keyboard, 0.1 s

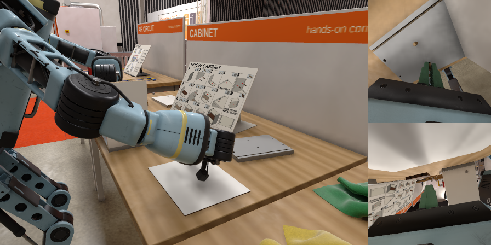R 0 314 697, -42 35 84, -89 0 -45, 0. L -280 330 863, 1 100 -1, -29 -1 -96, 6. Base. Camera 1139, 0 33 94, 100 -1 0

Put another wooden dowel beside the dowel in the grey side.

L> f4 x6
